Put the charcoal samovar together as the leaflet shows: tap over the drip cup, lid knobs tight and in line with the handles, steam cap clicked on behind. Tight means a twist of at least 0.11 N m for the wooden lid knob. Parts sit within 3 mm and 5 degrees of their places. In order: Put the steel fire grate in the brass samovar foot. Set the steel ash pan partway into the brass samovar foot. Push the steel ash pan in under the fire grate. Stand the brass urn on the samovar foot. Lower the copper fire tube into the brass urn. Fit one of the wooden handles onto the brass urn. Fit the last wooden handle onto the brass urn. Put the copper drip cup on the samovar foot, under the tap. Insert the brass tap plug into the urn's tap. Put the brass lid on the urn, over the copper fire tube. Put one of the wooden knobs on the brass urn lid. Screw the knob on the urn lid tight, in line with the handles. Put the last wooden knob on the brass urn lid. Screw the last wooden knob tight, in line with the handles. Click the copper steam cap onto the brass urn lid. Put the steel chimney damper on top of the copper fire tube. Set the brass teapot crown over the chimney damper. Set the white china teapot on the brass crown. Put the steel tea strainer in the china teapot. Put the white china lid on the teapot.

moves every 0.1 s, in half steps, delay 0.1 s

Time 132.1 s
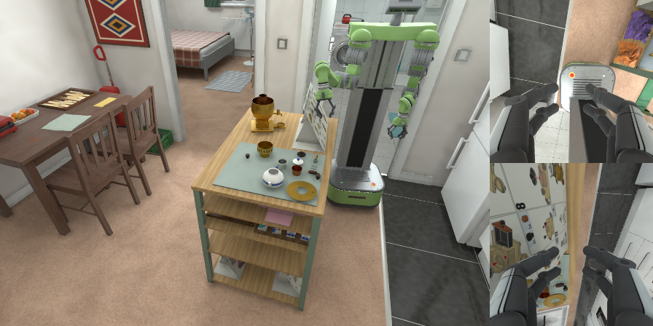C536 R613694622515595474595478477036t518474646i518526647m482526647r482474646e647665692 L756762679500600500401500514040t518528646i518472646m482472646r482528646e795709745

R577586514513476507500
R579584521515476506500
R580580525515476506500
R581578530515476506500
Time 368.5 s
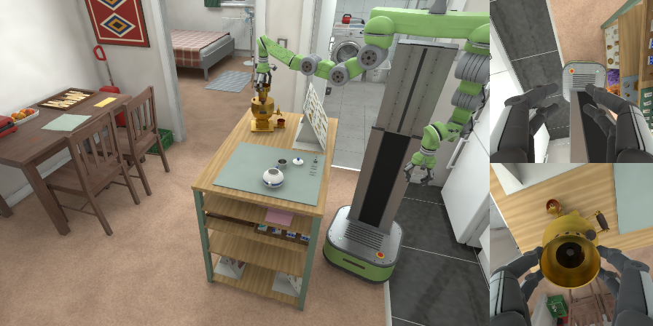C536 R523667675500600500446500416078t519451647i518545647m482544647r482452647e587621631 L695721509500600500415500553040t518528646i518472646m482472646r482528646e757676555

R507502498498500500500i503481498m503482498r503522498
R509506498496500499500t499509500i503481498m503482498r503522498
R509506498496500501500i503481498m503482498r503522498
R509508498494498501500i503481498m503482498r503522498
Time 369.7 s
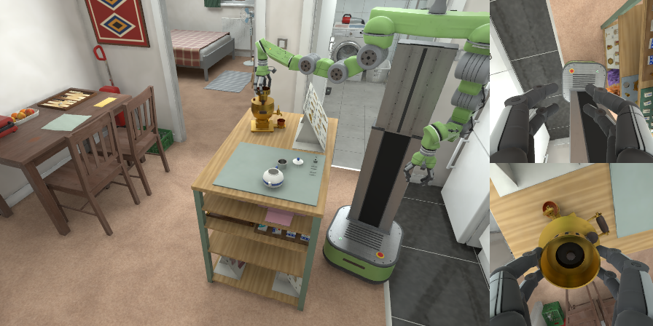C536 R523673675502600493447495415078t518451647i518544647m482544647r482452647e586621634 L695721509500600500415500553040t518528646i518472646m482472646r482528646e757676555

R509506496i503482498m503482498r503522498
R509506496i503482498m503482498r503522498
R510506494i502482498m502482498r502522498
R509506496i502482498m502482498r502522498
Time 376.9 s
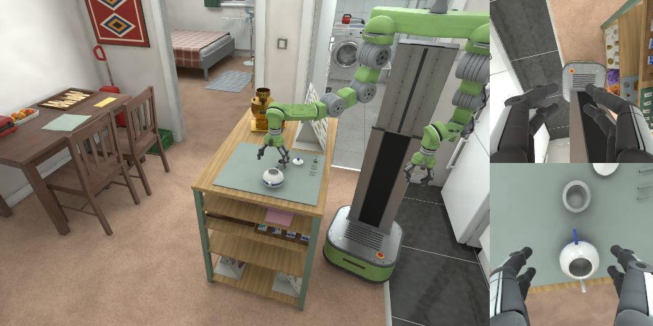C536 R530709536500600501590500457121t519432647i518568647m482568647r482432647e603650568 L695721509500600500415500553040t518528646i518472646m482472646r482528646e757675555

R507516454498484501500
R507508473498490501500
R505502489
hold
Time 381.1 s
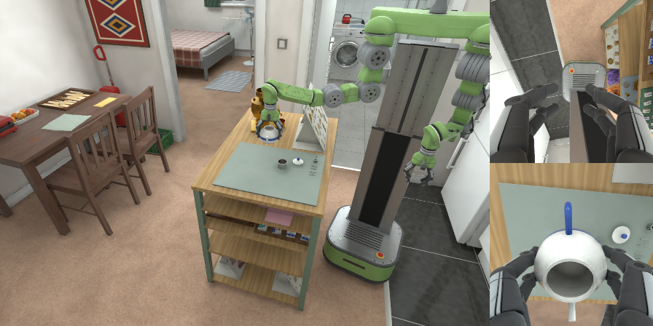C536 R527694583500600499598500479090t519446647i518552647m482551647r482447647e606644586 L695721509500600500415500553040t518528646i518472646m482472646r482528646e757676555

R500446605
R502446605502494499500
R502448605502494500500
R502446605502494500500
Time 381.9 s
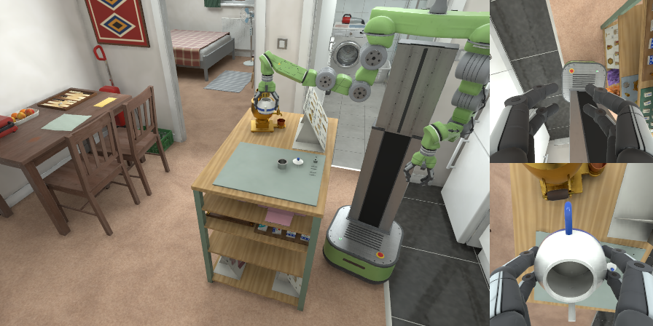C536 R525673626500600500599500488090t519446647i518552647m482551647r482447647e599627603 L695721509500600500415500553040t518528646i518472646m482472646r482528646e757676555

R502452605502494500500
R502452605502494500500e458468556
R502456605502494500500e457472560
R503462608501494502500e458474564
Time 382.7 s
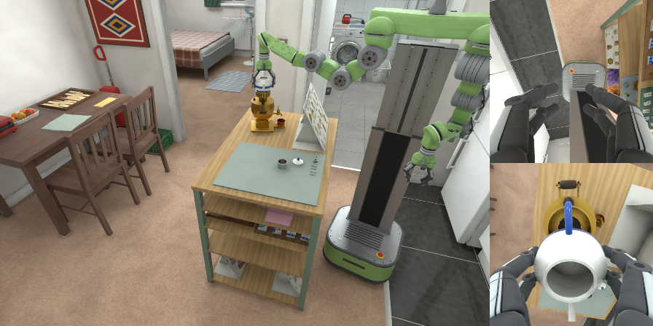C536 R524660669501600499600499497090t519446647i518552647m482551647r482447647e588613627 L695721510500600500415500553040t518528646i518472646m482472646r482528646e757677555

R504508544e477506529 Le492504484
R505514522501498502500e482518514
R507514506e487516503
R506504499502500500500e488506499
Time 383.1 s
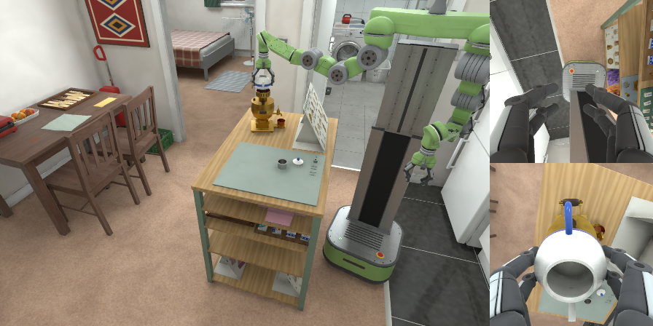C536 R524662676500600499600500498090t519446647i518552647m482551647r482447647e587614631 L695721509500600500415500553040t518528646i518472646m482472646r482528646e757676555

hold
hold
hold
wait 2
R509500496
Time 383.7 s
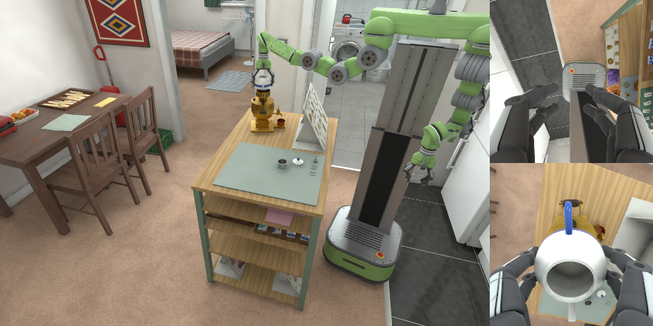C536 R523662676500600500600500498090t519446647i518552647m482551647r482447647e587615631 L695721509500600500415500553040t518528646i518472646m482472646r482528646e757677555

hold
hold
hold
R509502496
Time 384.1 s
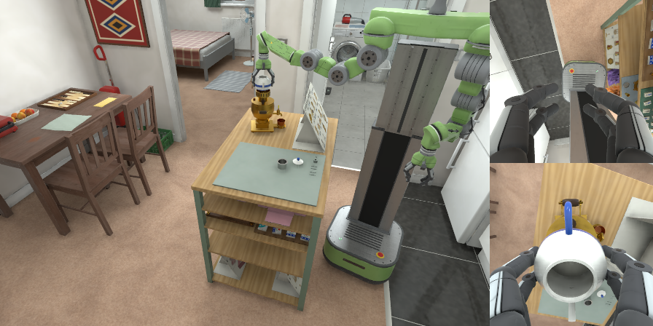C536 R524662676500600500600500498090t519446647i518552647m482551647r482447647e587615631 L695721509500600500415500553040t518528646i518472646m482472646r482528646e757677555

R510508492
R510514492
R507516496
R507518498
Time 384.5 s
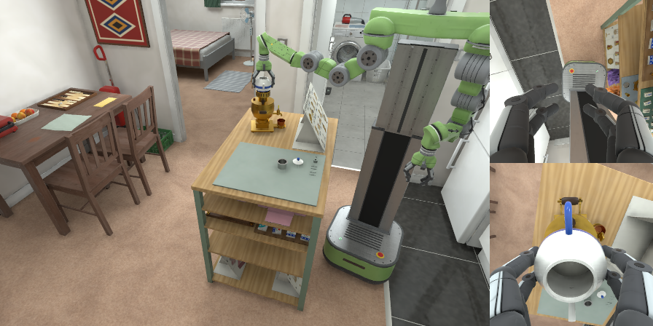C536 R524665675500600500600500498090t519446647i518552647m482551647r482447647e588617630 L695721509500600500415500553040t518528646i518472646m482472646r482528646e757677555

R506516499
hold
hold
hold
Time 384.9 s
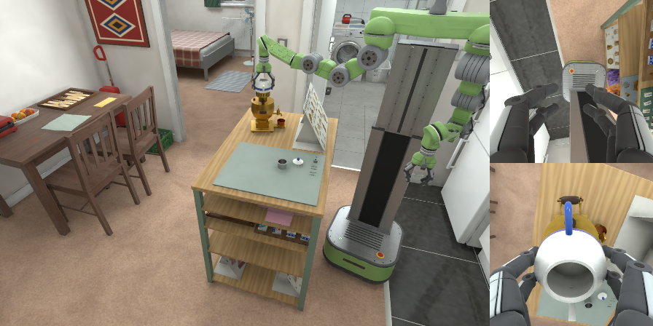C536 R524667675500600500600500498090t519446647i518551647m482551647r482447647e588619630 L695721509500600500415500553040t518528646i518472646m482472646r482528646e757677555

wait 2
R506498499500500500500
Rt499520500i501466497m501466496r501538496
Ri501466497m501466496r501538496
Ri501466496m501466496r501538495
R507498498i501466496m501466496r501538495
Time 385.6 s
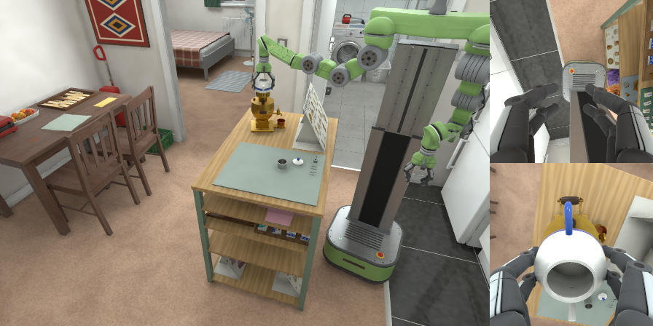C536 R524667675500600500600500498090t519446647i518552647m482551647r482447647e588619630 L695721509500600500415500553040t518528646i518472646m482472646r482528646e757677554

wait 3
Rt499515501i501475499m501476499r501527499
Rt500504500i500493500m500493500r500508500
Rt500499500i500501500m500501500r500499500
Rt500499500i500501500m500501500r500499500
Rt500499500i500501500m500501500r500499500
Rt500498500i500502500m500502500r500498500
Rt500494500i500506500m500506500r500494500
Rt500490500i500513500m500513500r500488500
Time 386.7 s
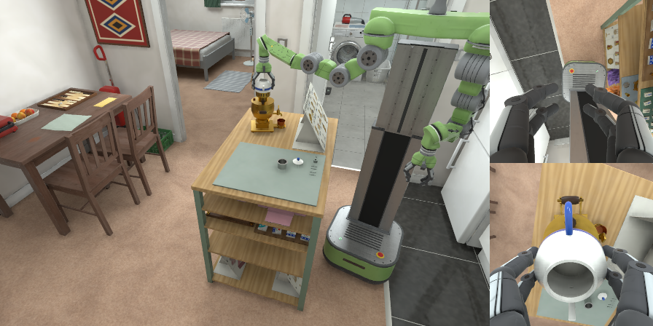C536 R524667675500600500600500498096t519443647i518555647m482554647r482444647e588619630 L695721509500600500415500553040t518528646i518472646m482472646r482528646e757677555

Ri500510500m500510500r500491500
Rt500497500r500496500
R506500499
hold
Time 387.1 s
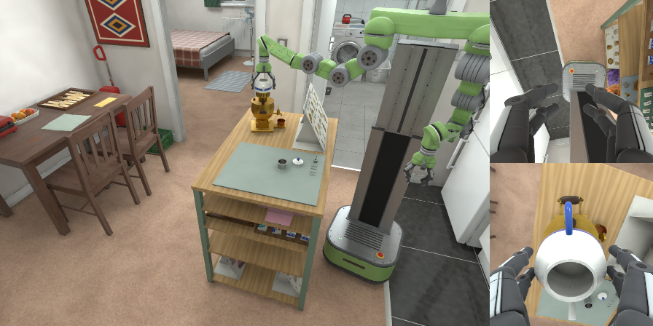C536 R524667675500600500600500498117t519433647i518566647m482565647r482433647e588619630 L695721509500600500415500553040t518528646i518472646m482472646r482528646e757677555

R506494499
R508478500
R509458498
R509444498
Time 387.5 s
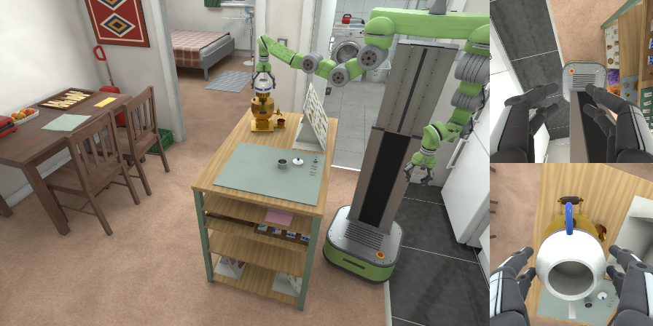C536 R524665675500600500600500498116t519434647i518566647m482566647r482433647e588618630 L695721509500600500415500553040t518528646i518472646m482472646r482528646e757677555

R507442498t500503500i500497500m500497500r500503500
R506458493500502500500t500509500i500492500m500492500r500508500
R506480483498504500500t500511500i500489500m500489500r500511500
R503502462500508500500t500509500i500489500m500489500r500511500
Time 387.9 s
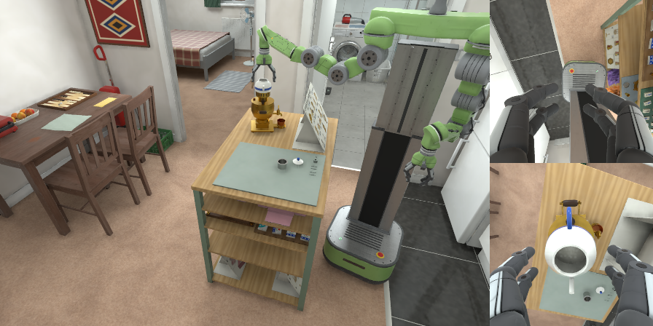C536 R524654674500600500600500497104t519440647i518560647m482560647r482439647e587610630 L695721509500600500415500553040t518528646i518472646m482472646r482528646e757677555

R502516441500514502500i500489500m500489500r500511500
R504530417500520502500t500504500i500489500m500489500r500511500
R509538403500526500500t500505500i500489500m500489500r500511500
R516548399500528500500t500507500i500496500m500496500r500510500
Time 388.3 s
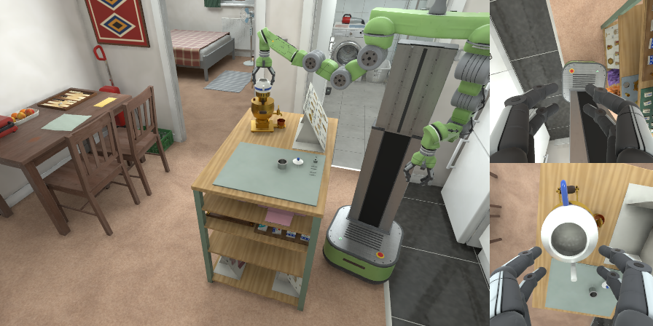C536 R523657663498600500599502488085t519447647i518548647m482548647r482451647e589616624 L695721509500600500415500553040t518528646i518472646m482472646r482528646e757677554

R520554400500530500500t500508500i500495500m500495500r500504500e518554441
R523558403498532500500t500508500i500496500m500496500r500503500e524546444
R525558405499532498500t500499499r500504499e521546447
R526560408499532498500t500507498i500483497m500483497r500517497e520554451
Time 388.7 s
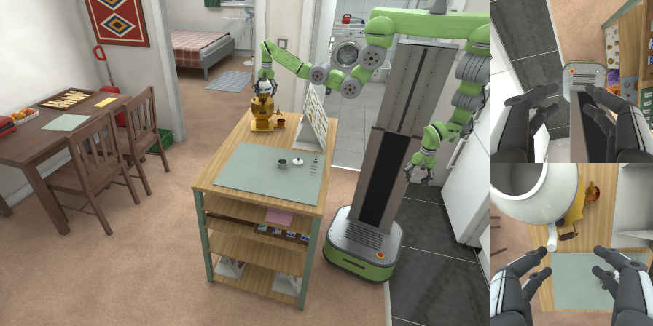C536 R526668643498600502594502467069t519457647i518541647m482541647r482459647e596628611 L695721509500600500415500553040t518528646i518472646m482472646r482528646e757676554

R524562407498532500500t500504500i500499500m500499500r500501500
R524562407498534500500t500510499i500491499m500492499r500507499
R526560408496534499500t500500501i500507501m500507501r500492501
R528560408496532499500t500498500
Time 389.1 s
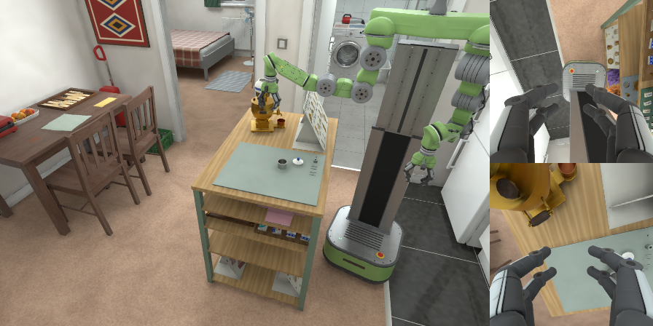C536 R531682621499600502583502444052t519464646i518532646m482532646r482468646e605643598 L695721509500600500415500553040t518528646i518472646m482472646r482528646e757677554

R526560410498532500500
R526562410499532498500
R526560410499532498500
R526560408498532500500
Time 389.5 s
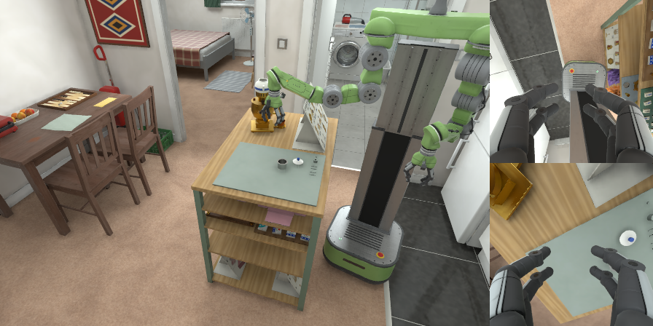C536 R534692605499600501569501428062t519461646i518538647m482538647r482461646e610652593 L695721509500600500415500553040t518528646i518472646m482472646r482528646e757677554

R526560408498534501500
R526560410498534500500
R526560410498532500500
R524558409498532500500
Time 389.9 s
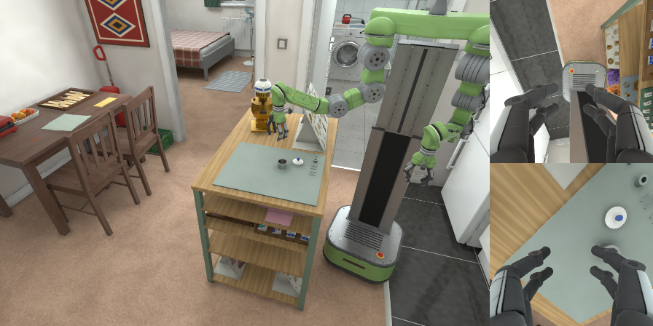C536 R540707583500600501548501412062t519461646i518539647m482538647r482461646e617664585 L695721509500600500415500553040t518528646i518472646m482472646r482528646e757677554

R525556413498532501500
R523550423498528501500
R519542437498524501500
R516530452498518500500
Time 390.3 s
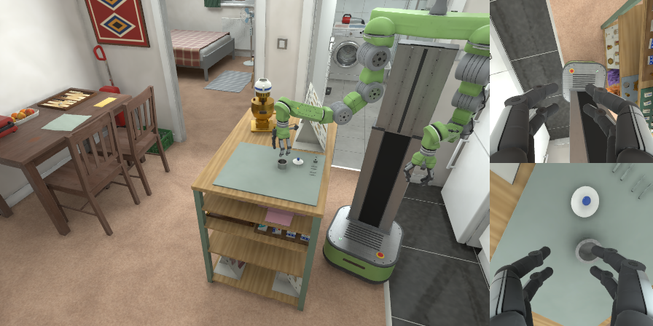C536 R543718566500600500529500404062t519461646i518539647m482538647r482461646e620670581 L695721509500600500415500553040t518528646i518472646m482472646r482528646e757677554

R512518468498512500500
R508508485500506502500
hold
hold
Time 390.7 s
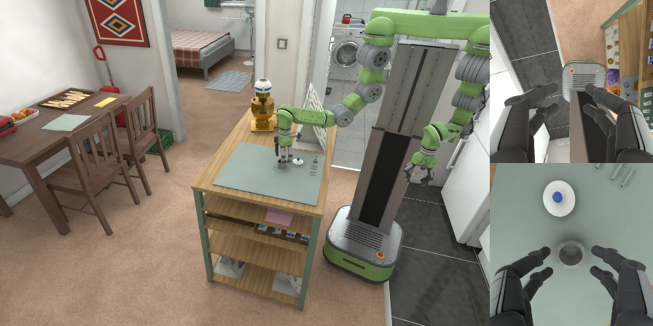C536 R545722560500600500521500402062t519461646i518539647m482538647r482461646e621671580 L695721509500600500415500553040t518528646i518472646m482472646r482528646e757677554

hold
hold
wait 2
R501498502
hold
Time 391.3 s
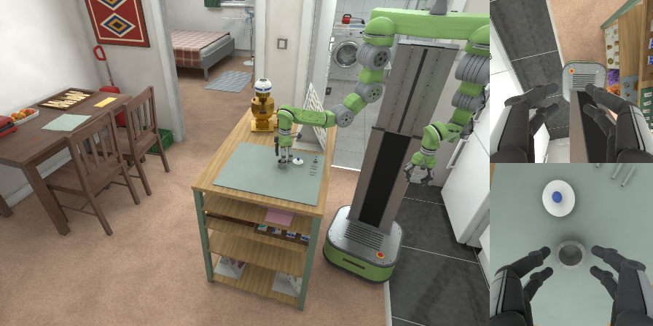C536 R545722560500600500521500402062t519461646i518539647m482538647r482461646e621671580 L695721509500600500415500553040t518528646i518472646m482472646r482528646e757677554

hold
R504502501
R503520503
R501536502t500503500i500497500m500497500r500503500
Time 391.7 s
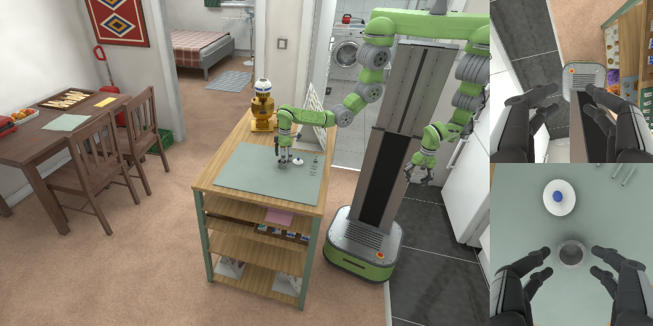C536 R545722560500600500521500402062t519461646i518539647m482538647r482461646e621671580 L695721509500600500415500553040t518528646i518472646m482472646r482528646e757677554

R501540502t500508500i500492500m500492500r500508500
R501534502t500512500i500488500m500488500r500512500
R504520501t500512500i500488500m500488500r500512500
R506506501t500512500i500488500m500488500r500512500
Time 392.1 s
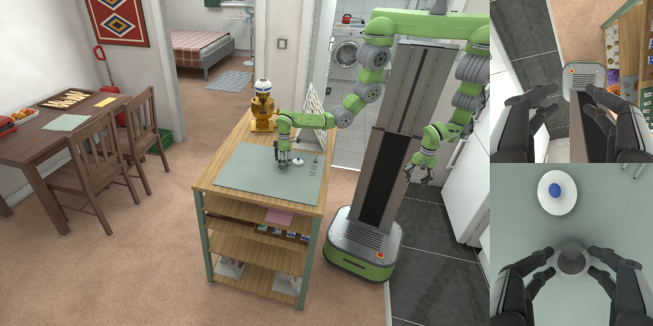C536 R544729560500600500521500402048t519468647i518532647m482532647r482468647e621673580 L695721509500600500415500553040t518528646i518472646m482472646r482528646e757677554

Rt500501500i500497500m500497500r500502500
Rt500504499i500493498m500493498r500507498
Rt500507497i500489496m500488496r500511496
Ri500489496
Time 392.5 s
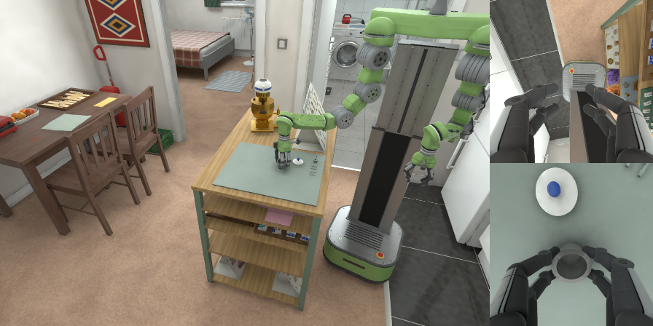C536 R545730560500600500521500402032t519476647i518523647m482524647r482476646e621673580 L695721509500600500415500553040t518528646i518472646m482472646r482528646e757677554

hold
Rt499506498i500490497
R503494503m500489496r500510497
R502476507t500507498i500489497
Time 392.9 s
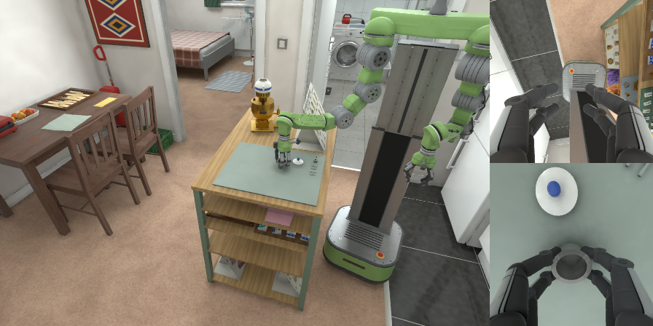C536 R545730560500600500521500402028t519478646i518522646m482522646r482478645e621673580 L695721509500600500415500553040t518528646i518472646m482472646r482528646e757677554

R500454516500502500500t500507498r500511497
R495434538500508500500
R490424559500512502500t499509497i500487496m500487496r500513496
R486422575501516502500i500486496r500514496
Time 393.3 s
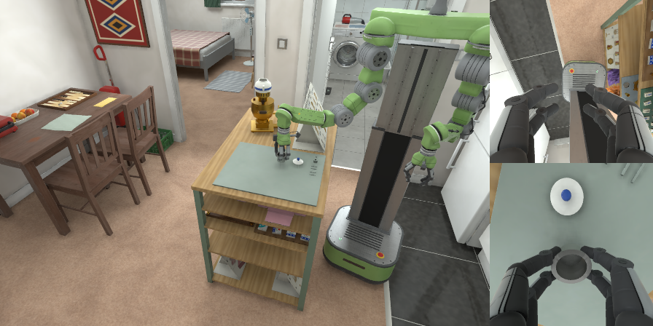C536 R543720566499600500518500402028t519478646i518522646m482521646r482478645e621671581 L695721509500600500415500553040t518528646i518472646m482472646r482528646e757677554

R483424580501516502500
R484426585501518502500
R483428587501518502500m500486495r500513496
R483430588503518503500
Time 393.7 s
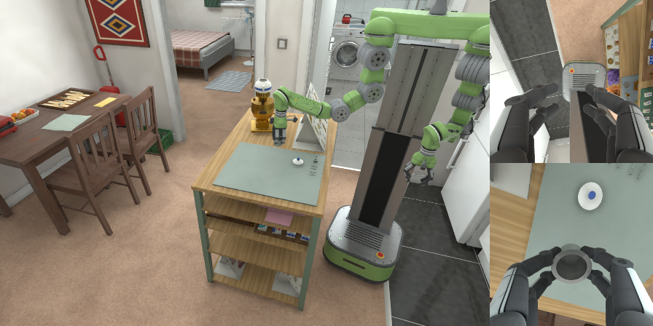C536 R539703584496600500505500400027t519478645i518521646m482521646r482478645e616664586 L695721509500600500415500553040t518528646i518472646m482472646r482528646e757677554

R483430588503518503500e461450524 Le491504487
R483430588501518502500e463442526 Le489504487
R485428589501518502500e462438528 Le489506487
R485428589503518503500e462440528
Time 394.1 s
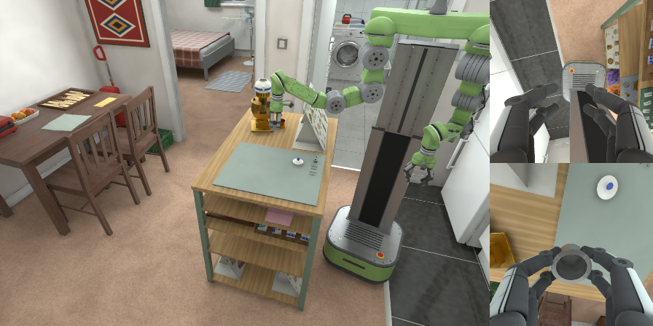C536 R534689602495600502492501400027t519478645i518521646m482521646r482478645e611653592 L695721509500600500415500553040t518528646i518472646m482472646r482528646e757677554

R485430587503518503500e462438530 Le493502488
R485430587503518505500e462436532 Le491506487
R488430585503518505500e461442534
R489426588503518503500e461436536 Le491506487
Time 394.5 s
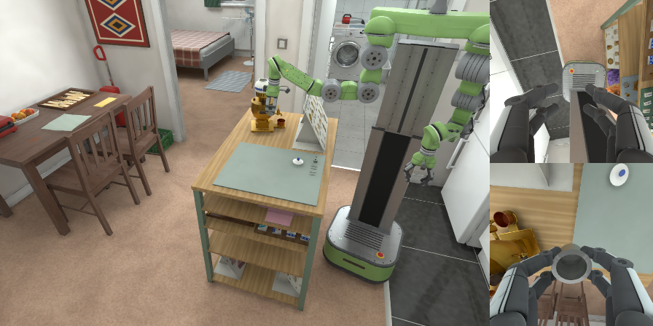C536 R531677618493600504481502402027t519478645i518521646m482521646r482478645e608644597 L695721509500600500415500553040t518528646i518472646m482472646r482528646e757676554

R492426586501518502500e460432538 Le491508486
R494426585501518502500e462436540
R498426586501518502500e464432541 Le491506486
R500430586501518502500e465434543 Le491508486
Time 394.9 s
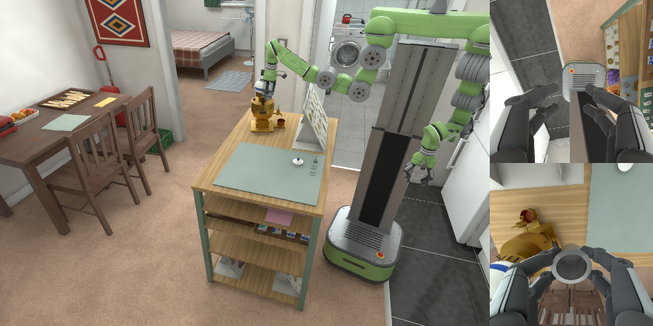C536 R528662636492600505468503405027t519478645i518521646m482521646r482478645e602630604 L695721509500600500415500553040t518528646i518472646m482472646r482528646e757676555

R500436584500518500500
R498446584500516500500
R496456585498514500500
R492468593497516497500
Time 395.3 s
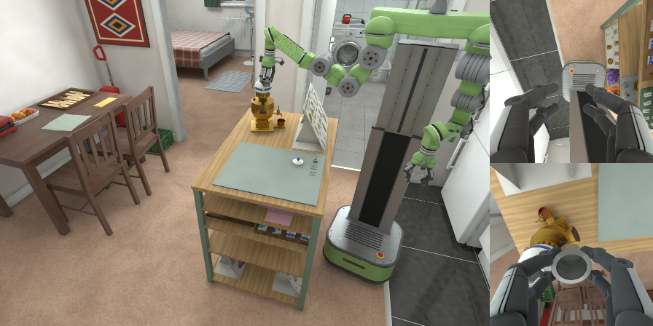C536 R527649656494600505456502410027t519478645i518521646m482521646r482478645e595614617 L695721509500600500415500553040t518528646i518472646m482472646r482528646e757676555

R490476594495516495500
R492488586495514495500
R493500570495510495500
R498510543497506497500
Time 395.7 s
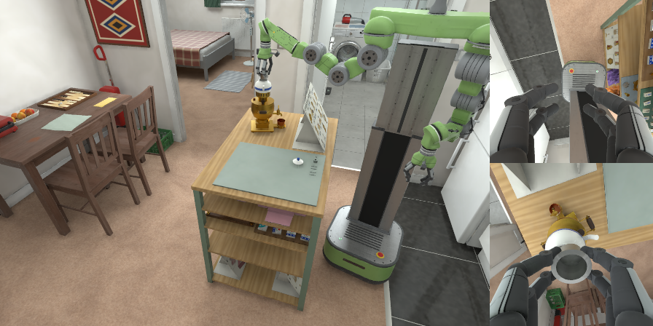C536 R524646673499600501447500415027t519478645i518521646m482521646r482478645e587604630 L695721510500600500415500553040t518528646i518472646m482472646r482528646e757676555

R503516521498504500500
R505514503
R506506499
hold
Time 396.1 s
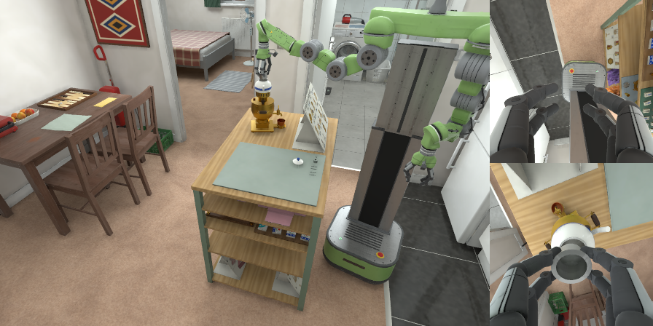C536 R523648676500600500446500416027t519478645i518521646m482521646r482478645e586604632 L695721509500600500415500553040t518528646i518472646m482472646r482528646e757676555

hold
hold
hold
hold
R509500496
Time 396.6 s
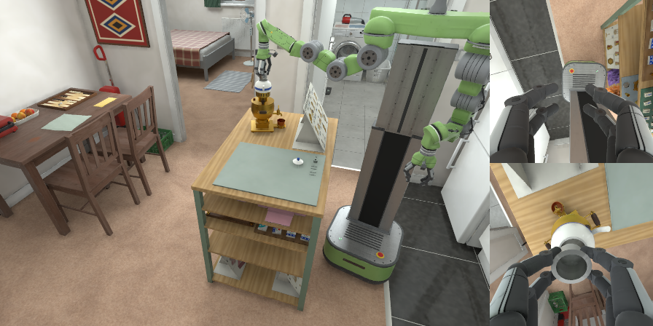C536 R523648676500600500446500416027t519478645i518521646m482521646r482478645e586604632 L695721509500600500415500553040t518528646i518472646m482472646r482528646e757676555

hold
hold
hold
R509502498500500502500
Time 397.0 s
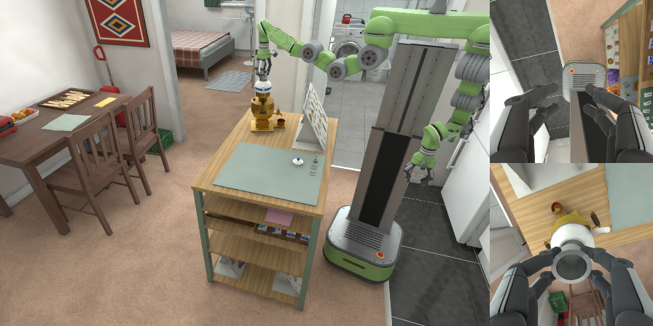C536 R524648676500600500446500416027t519478645i518521646m482521646r482478645e586605632 L695721509500600500415500553040t518528646i518472646m482472646r482528646e757676555

R507504496499500504500
R508506494499500506500
R508504494499500506500
R509510496
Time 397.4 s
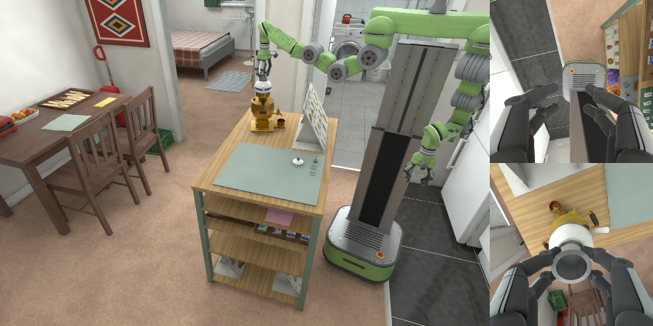C536 R524649675497600499446498416027t519478645i518521646m482521646r482478645e587607631 L695721509500600500415500553040t518528646i518472646m482472646r482528646e757676555

R509512498
R506516499
R506516499
R507516498
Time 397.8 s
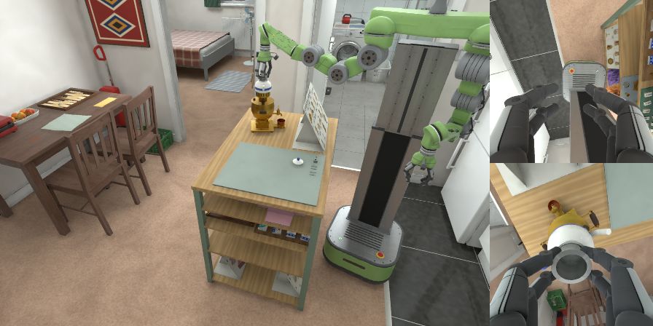C536 R524652675496600499446497416027t519478645i518521646m482521646r482478645e588610631 L695721509500600500415500553040t518528646i518472646m482472646r482528646e757676555

R507512498
R507506498500500502500
hold
hold
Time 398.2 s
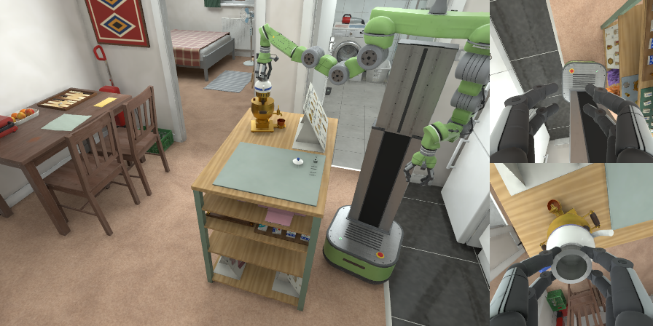C536 R524653675496600499446497416027t518478645i518521646m482521646r482478645e588611631 L695721509500600500415500553040t518528646i518472646m482472646r482528646e757676555

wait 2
R504508499t500504499i500493498m500493498r500507498
Rt499500500i500499500m500499500r500501500
R504510499t500499500i500501500m500501500r500499500
R504512501
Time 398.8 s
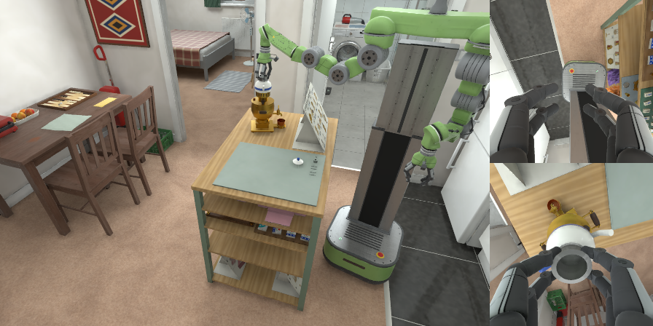C536 R524653675496600499446497416029t518478645i518523646m482523646r482478646e588612631 L695721509500600500415500553040t518528646i518472646m482472646r482528646e757676554

R504514501t500499501i500501500m500500499r500499500
Rt500499501
R506518499t500492501i500507500m500507500r500493500
Rt499493501i500506500m500505500r500494500
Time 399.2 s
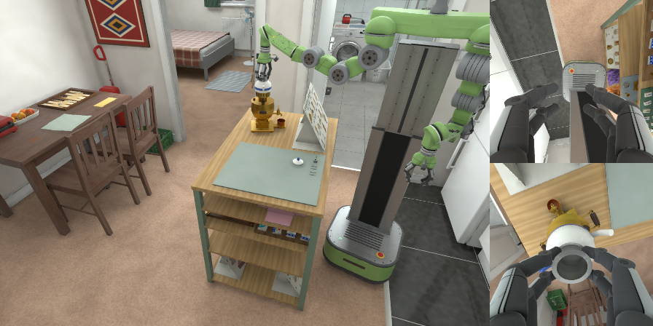C536 R524654675496600499446497416030t519478645i518524646m482524646r482477645e588612631 L695721509500600500415500553040t518528646i518472646m482472646r482528646e757676554

Rt499485502i500513501m500511500r500488501
R506518501t499480503i500513501m500510501r500483502
Rt500479503i500508501m500507501r500483502
R506520501t500482502i500502500r500487501
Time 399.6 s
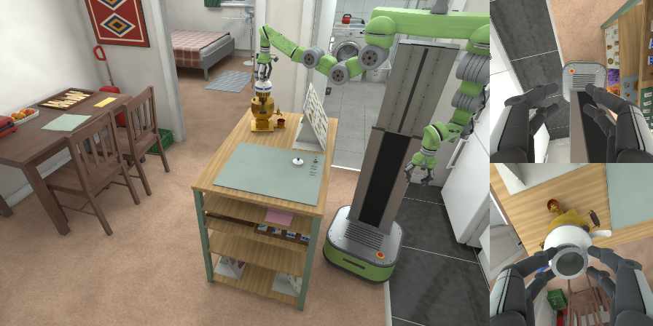C536 R524653675496600500446498416050t518469645i518535646m482534646r482467646e588612631 L695721509500600500415500553040t518528646i518472646m482472646r482528646e757676554

Rt500493501
Rt500506500
Rt500510499r500491502
hold
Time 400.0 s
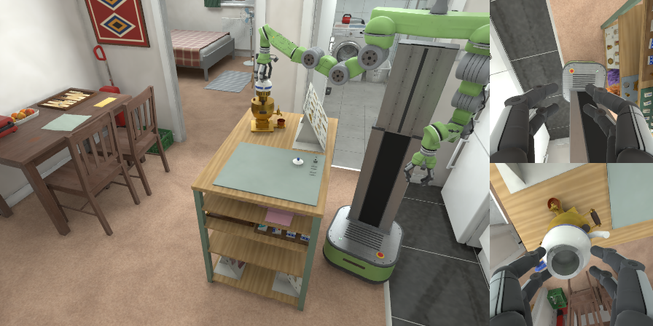C536 R523654675495600501446498416066t518455647i518537646m482537647r482463645e588612631 L695721509500600500415500553040t518528646i518472646m482472646r482528646e757676554

Rt500501500i500498500m500497500r500496503
R508516500494500499500t500505500i500491499m500491499r500508501
Rt500507499i500488498m500488498r500510500
Rt500507499i500492499m500492498
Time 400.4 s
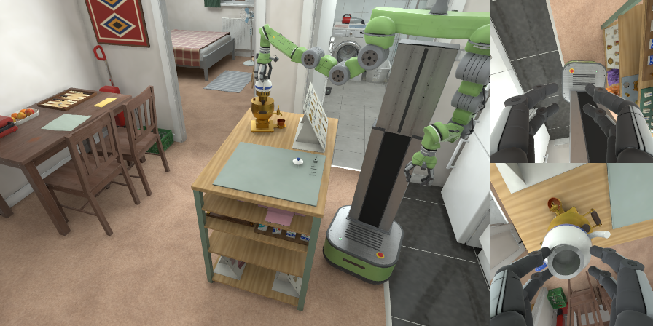C536 R523654675495600500446498416053t518463647i518532646m482532646r482469645e588612631 L695721509500600500415500553040t518528646i518472646m482472646r482528646e757676554

Rt500498500i500507501m500508500r500489503
Ri500511502m500511502r500486504
Ri500511501m500510501r500484504
R506516499i500503500m500503500r500484504
